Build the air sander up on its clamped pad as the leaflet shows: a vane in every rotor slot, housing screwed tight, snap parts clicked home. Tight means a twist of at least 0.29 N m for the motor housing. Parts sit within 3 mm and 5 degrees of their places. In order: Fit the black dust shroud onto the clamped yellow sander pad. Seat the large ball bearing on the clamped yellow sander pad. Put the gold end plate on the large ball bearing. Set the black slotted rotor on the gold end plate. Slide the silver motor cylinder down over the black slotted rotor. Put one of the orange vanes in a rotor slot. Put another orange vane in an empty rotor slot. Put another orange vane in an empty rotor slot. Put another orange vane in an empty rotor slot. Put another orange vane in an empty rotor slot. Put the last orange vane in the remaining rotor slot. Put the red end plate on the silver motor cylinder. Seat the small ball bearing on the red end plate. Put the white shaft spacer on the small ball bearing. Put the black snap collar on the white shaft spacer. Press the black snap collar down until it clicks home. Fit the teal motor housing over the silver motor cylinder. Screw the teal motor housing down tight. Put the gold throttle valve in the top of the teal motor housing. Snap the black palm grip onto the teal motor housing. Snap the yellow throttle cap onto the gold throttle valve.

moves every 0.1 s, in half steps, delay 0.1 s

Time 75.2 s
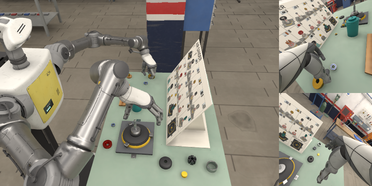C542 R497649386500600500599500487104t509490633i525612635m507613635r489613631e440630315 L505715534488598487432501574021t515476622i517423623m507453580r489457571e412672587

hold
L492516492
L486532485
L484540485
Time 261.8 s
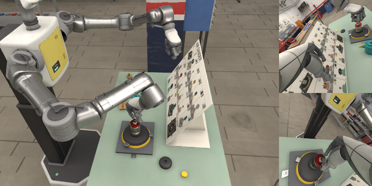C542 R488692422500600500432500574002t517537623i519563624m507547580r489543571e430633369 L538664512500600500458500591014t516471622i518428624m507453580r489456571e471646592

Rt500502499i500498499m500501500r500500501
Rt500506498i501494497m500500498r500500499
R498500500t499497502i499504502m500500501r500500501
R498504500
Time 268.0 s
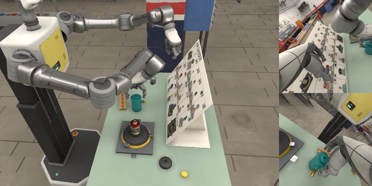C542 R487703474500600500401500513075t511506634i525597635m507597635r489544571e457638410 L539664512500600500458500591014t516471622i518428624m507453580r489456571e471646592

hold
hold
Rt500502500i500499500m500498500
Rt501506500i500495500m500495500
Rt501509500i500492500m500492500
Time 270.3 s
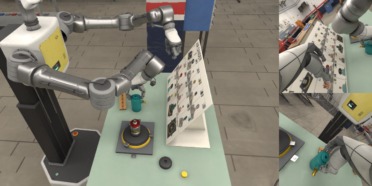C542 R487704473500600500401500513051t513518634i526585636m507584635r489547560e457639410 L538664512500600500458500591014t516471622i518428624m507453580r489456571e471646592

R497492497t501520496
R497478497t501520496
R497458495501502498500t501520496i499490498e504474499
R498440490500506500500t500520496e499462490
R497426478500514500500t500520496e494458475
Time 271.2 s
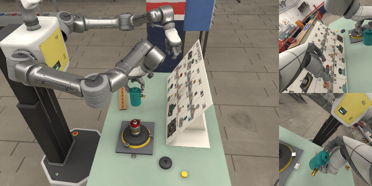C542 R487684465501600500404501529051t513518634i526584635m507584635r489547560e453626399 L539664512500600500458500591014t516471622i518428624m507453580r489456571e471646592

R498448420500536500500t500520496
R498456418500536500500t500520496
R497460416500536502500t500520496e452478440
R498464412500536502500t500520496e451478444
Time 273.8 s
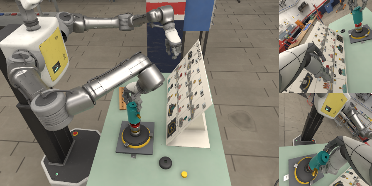C542 R487669422500600500437500578051t513518634i526585635m507584635r489547560e428617368 L538664512500600500458500591014t516471622i518428624m507453580r489456571e471646592

R496508501t500520496
R497508503t500520496
R497508503t500520496
R498506500t500520496
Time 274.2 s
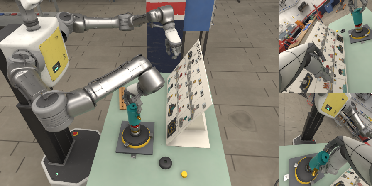C542 R487672422500600500437500578051t513518634i526585635m507584635r489547560e428618368 L538664512500600500458500591014t516471622i518428624m507453580r489456571e471646592

R498506500t500520496
R496508501t499520496
R497508503t499520496
R497508503t499520496
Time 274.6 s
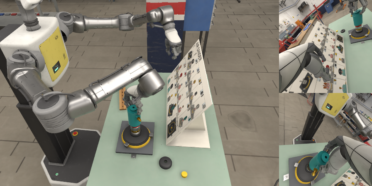C542 R487674421500600500437500578051t513518634i526584635m507584635r489547560e428620367 L539664512500600500458500591014t516471622i518428624m507453580r489456571e471646592

R496508501t499520496
R498508500t499520496
R498506500t499520496
R497506503t499520496
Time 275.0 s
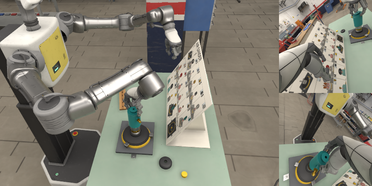C542 R487677421500600500437500578051t513518634i526584635m507584635r489547560e428621367 L538664512500600500458500591014t516471622i518428624m507453580r489456571e471646592

R497508503t499520496
R498508500t499520496
R498508500t499520496
R497508503t499520496
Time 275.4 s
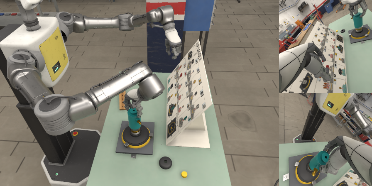C542 R487679421500600500437500578051t513518634i526584635m507584635r489547560e428622367 L538664512500600500458500591014t516471622i518428624m507453580r489456571e471646592

R497508503t499520496
R496506501t499520496e505500505
R498506500t499520496
R498506500t499520496
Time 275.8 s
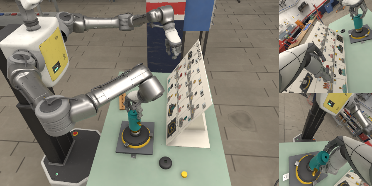C542 R487682421500600500437500578051t513518634i526584635m507584635r489547560e428623367 L539664512500600500458500591014t516471622i518428624m507453580r489456571e471646592

R497508503t499520496
R497508503t499520496
R498508500t499520496
R498508500t499520496
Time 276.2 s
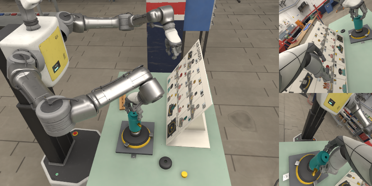C542 R487684422500600500437500578051t513518634i526584635m507584635r489547560e428624367 L538664512500600500458500591014t516471622i518428624m507453580r489456571e471646592

R496506501t499520496
R496506501t499520496
R498508500t499520496
R499508502t499520496
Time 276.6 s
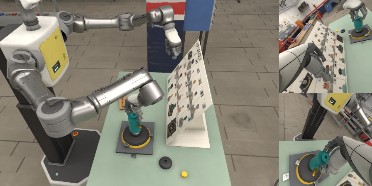C542 R487687421500600500437500578051t513518634i526584635m507584635r489547560e428625367 L538664512500600500458500591014t516471622i518428624m507453580r489456571e471646592

R497508503t499520496
R496506501t499520496
R496502501t499520496
Rt499520496
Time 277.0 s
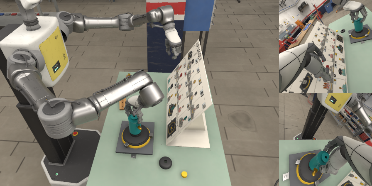C542 R487689422500600500437500578051t513518634i526584635m507584635r489547560e429627367 L539664512500600500458500591014t516471622i518428624m507453580r489456571e471646592

Rt499521496
Rt499521496
Rt499520496m500491498
R496496501t499519496i499491499
R496498501500504500500t498519497
R498498500500516500500t498519497m500492498
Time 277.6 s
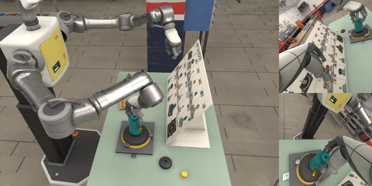C542 R487690422500600500438500578051t513517634i526584635m507584635r489547560e429627367 L539664512500600500458500591014t516471622i518428624m507453580r489456571e471646592

R498498500500530500500t498519497i499492499
R496498501500552498500t498518497e469492475
R496498501500570498500t498518497
R498498500500586500500t498518497e441482461
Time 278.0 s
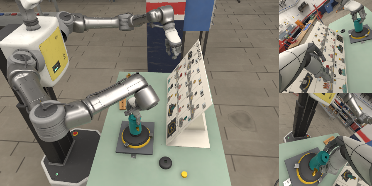C542 R487690422500600499463501593051t513517634i526584635m507584635r489547560e424626364 L538664512500600500458500591014t516471622i518428624m507453580r489456571e471646592

R499498502500598500500t498518497
R498498500500600498500t498518497e433466465
R500498500501598496500t498518497
R500500500501592496500t498518497
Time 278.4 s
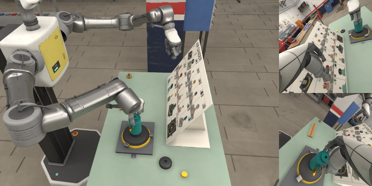C542 R487690421499600499532502595051t513518634i526585635m507584635r489547560e410620356 L538664512500600500458500591014t516471622i518428624m507453580r489456571e471646592

R499498502501584498500t498518497
R499500504501582498500t498517497e474540486
R501500504500590498500t498518497e487572489
R500498502500596498500t498518497m500493499
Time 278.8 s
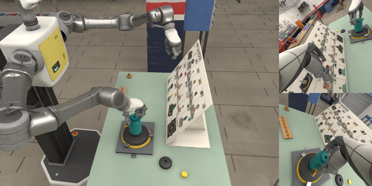C542 R487690422499600500583501556051t513517634i526584635m507584635r489547560e401619352 L538664512500600500458500591014t516471622i518428624m507453580r489456571e471646592

R500498502499602496500t498519497
R500498502500604498500t498519497
R502498501498606499500t498519497
R502498501498602500500t498519497e589538550
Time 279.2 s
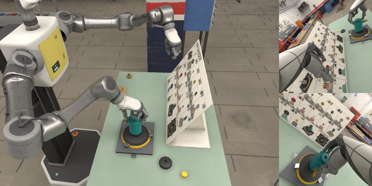C542 R487690422500600501600501494051t513517634i526584635m507583635r489547560e405632353 L538664512500600500458500591014t516471622i518428624m507453580r489456571e471646592

R502498501498592500500t499519497m500495499e588520554
R502498501496578501500t499520497i499494500e577512551
R500498502496558501500t499520497e560494541
R500498502496540501500t499520497e542482529
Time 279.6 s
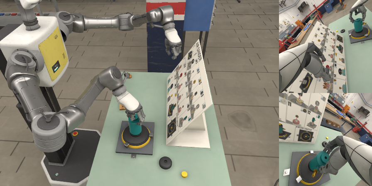C542 R487690421501600501573501432051t513515634i525583635m507583635r489547560e421637362 L538664512500600500458500591014t516471622i518428624m507453580r489456571e471646591

R500498500497520503500t499520497
R502498500499506502500t499520497
Rt499520497
Rt499520497
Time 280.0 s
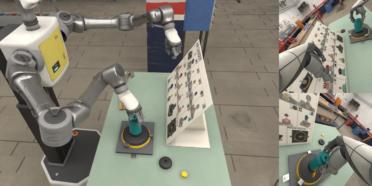C542 R487690421500600500560500420051t513516634i525583636m507583635r489547560e426635365 L538664512500600500458500591014t516471622i518428624m507453580r489456571e471646592

R498498500500500500500t499520497
Rt499520497
Rt499520497
Rt499520497
R498496500500500500500t499520497
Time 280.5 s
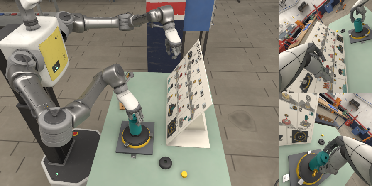C542 R487690422501600501560500420051t513516634i525583636m507583635r489547560e426635365 L538664512500600500458500591014t516471622i518428624m507453580r489456571e471646592

Rt499520497
Rt498520496
Rt498520496
R498496500500500500500t498519496
Rt498519497i499493499
Rt498519497
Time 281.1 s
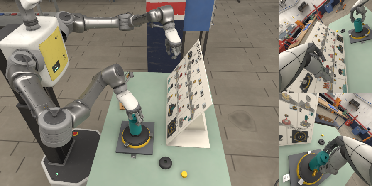C542 R487690422502600501560500420051t513517634i526584636m507584635r489547560e425635365 L538664512500600500458500591014t516471622i518428624m507453580r489456571e471646592

Rt498519497
Rt498519497
R500498500t499510499i500496499m500497499
R502500500499500502500t500499500i500499500m500499500e510488508
R504500501497492505500i500501500m500501500e507484504
R502500501499478502500
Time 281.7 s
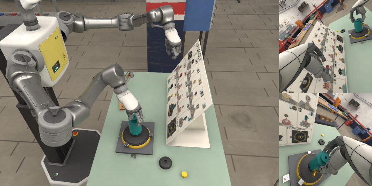C542 R487690421501600500560500420053t513514634i526584636m507584635r489547560e426634365 L538664512500600500458500591014t516471622i518428624m507453580r489456571e471646592

R500500500500458500500t500501500i500502500m500502500
R498500499500438500500t500501500i500502500m500502500
R496498499500420500500t500497500i500506500m500505500e438478458
R496498499500406500500t499497500i500506500m500506500r500498505
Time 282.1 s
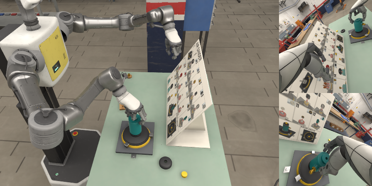C542 R488690422500600500585500447058t512512634i526586636m507586635r489547560e420632361 L539664512500600500458500591014t516471622i518428624m507453580r489456571e471646592

R496498499502396500500m500504500
R496500501502392500500t500499500r500499506
R496498501502398500500t500501500r500499506e454456483
R496496501502406500500r500499505
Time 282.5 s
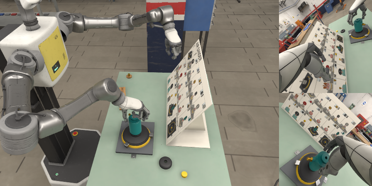C542 R488690422499600499598501520065t512510634i526591636m507591635r489545566e404625353 L538664512500600500458500591014t516471622i518428624m507453580r489456571e471646592

R498496500502412500500r500499504
R500496500502416501500r500499502
R500496500502420501500
R498496500502418500500
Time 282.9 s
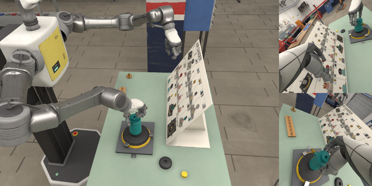C542 R487690421499600498566502575064t512510634i526591636m507591635r489544571e403615353 L538664512500600500458500591014t516471622i518428624m507453580r489456571e471646592

R497494503502412500500e553512524
R495494505502404501500
R496494507501398504500
R497496505501394504500e587538550
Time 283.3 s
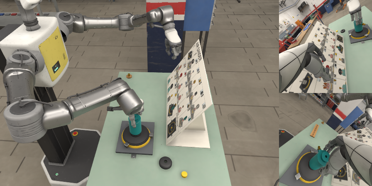C542 R487690421501600499505501600064t512510634i526591636m507591635r489543571e412617357 L538664512500600500458500591014t516471622i518428624m507453580r489456571e471646592

R497496505500394502500
R497496505500396502500e588522564
R497498503499406502500
R497496505499422502500t500502500i500498500m500497500
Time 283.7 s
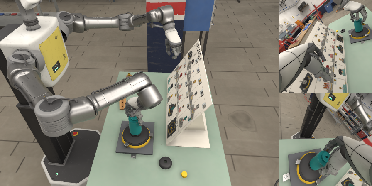C542 R487690421501600501434500575064t512510634i526591636m507591635r489543571e427623367 L539664512500600500458500591014t516471622i518428624m507453580r489456571e471646592

R497496503499442502500t501504500i500496500m500495500
R497496503499460502500t501504500i500496500m500495500
R499498502498480500500t501504500i500495500m500495500
Rt501504500i500495500m500495500
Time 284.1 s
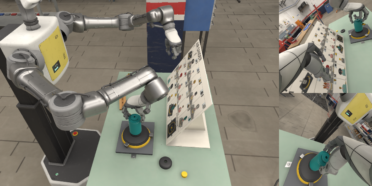C542 R487690421500600501411500545057t513514634i526587636m507586636r489543571e436625374 L538664512500600500458500591014t516471622i518428624m507453580r489456571e471646592

R496498501t501504500i500495500m500499500
R496498501500504500500t500501500i500499500m500499500
R498498500500518500500t500508499i500497499m500496499r500500499
R498498500500536500500t501515498i499494499m500492498r500500497e489496488
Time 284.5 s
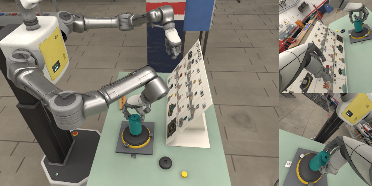C542 R487690422500600500412500547054t513515634i526585636m507585636r489543571e436625374 L538664512500600500458500591014t516471622i518428624m507453580r489456571e471646592

R496498501500556500500t501518498i499492499m500491498
R496498501500574500500t501517497i499492499r500500497
R496498501500590500500t501518497i499490499m500490498r500500497e448488455
R498498500501602498500t501518497r500500497
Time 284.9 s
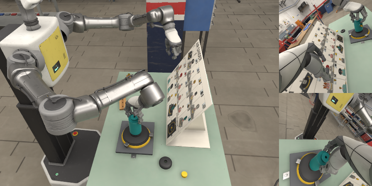C542 R487690422499600499442500581051t513517634i526584635m507584635r489543568e430624369 L539664512500600500458500591014t516471622i518428624m507453580r489456571e471646592

R498498500501606498500t501518497r500500497e428476450
R498498500501606498500t501518497r500501497
R498500500501602498500t501518497r500501497
R500500500501598498500t501518497r500501497e442464475
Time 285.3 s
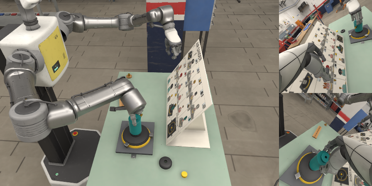C542 R487690422499600499516501599051t513517634i526584636m507584635r489544564e414618358 L538664512500600500458500591014t516471622i518428624m507453580r489456571e471646592

R500500500500588498500t501518497r500501498
R499498502500580498500t501518497r500501498
R499500502501578498500t501518497r500501499e473536484
R499500502501582498500t501518497r500501499e482570484
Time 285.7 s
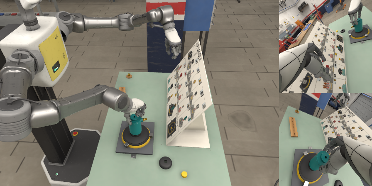C542 R487690422498600499572502569051t513516634i526583636m507583635r489545561e404612354 L538664512500600500458500591014t516471622i518428624m507453580r489456571e471646592

R498498500500590498500t502519497i498492499m499492498
R500500502500598498500t502519497
R500500502498602499500t502519497
R500498502498594499500t502519497
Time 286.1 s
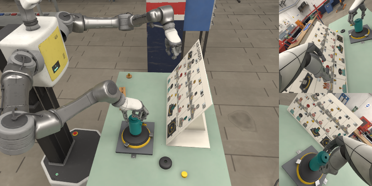C542 R487690422499600501600501508051t513516634i526583636m506583635r489546560e402624352 L538664512500600500458500591014t516471622i518428624m507453580r489456571e471646592

R502498501498582499500t502519497
R500498502498564500500t502519497
R500498502496544501500t502520497i499493499m500494499e549512529
R500498502496524501500t502520497
